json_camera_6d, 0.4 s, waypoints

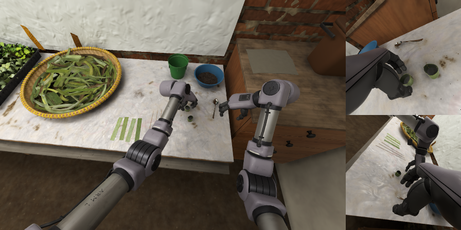R 264 2 650, 0 50 87, -93 -31 18, 58, tips 15 10 125, 24 83 126, 5 83 125, -11 40 66, -27 38 60. L 86 -43 814, 0 50 86, -92 34 -20, 43, tips 15 -19 124, 23 -77 125, 5 -77 125, -11 -40 65, -27 -37 59. Base. Head 11 60. Camera 711, 0 -50 -87
{"right": {"position": [0.264, 0.002, 0.650], "rotation": [-0.364, 0.807, -0.464, -0.931, -0.315, 0.183], "gripper": 0.058, "thumb": [0.015, 0.010, 0.125], "index": [0.024, 0.083, 0.126], "middle": [0.005, 0.083, 0.125], "ring": [-0.011, 0.040, 0.066], "little": [-0.027, 0.038, 0.060]}, "left": {"position": [0.086, -0.043, 0.814], "rotation": [0.399, 0.792, -0.461, -0.917, 0.344, -0.203], "gripper": 0.043, "thumb": [0.015, -0.019, 0.124], "index": [0.023, -0.077, 0.125], "middle": [0.005, -0.077, 0.125], "ring": [-0.011, -0.040, 0.065], "little": [-0.027, -0.037, 0.059]}, "base": [0.000, 0.000, 0.000], "head": [0.200, 1.051]}

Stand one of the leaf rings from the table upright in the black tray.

{"right": {"position": [0.265, 0.002, 0.650], "rotation": [-0.364, 0.808, -0.464, -0.931, -0.315, 0.183], "gripper": 0.058, "thumb": [0.015, 0.010, 0.125], "index": [0.024, 0.083, 0.126], "middle": [0.005, 0.083, 0.125], "ring": [-0.011, 0.040, 0.066], "little": [-0.027, 0.038, 0.060]}, "left": {"position": [0.086, -0.040, 0.821], "rotation": [0.399, 0.793, -0.459, -0.917, 0.345, -0.201], "gripper": 0.046, "thumb": [0.015, -0.016, 0.125], "index": [0.023, -0.078, 0.126], "middle": [0.005, -0.077, 0.126], "ring": [-0.011, -0.040, 0.066], "little": [-0.027, -0.037, 0.059]}, "base": [0.000, 0.000, 0.000], "head": [0.199, 1.051]}
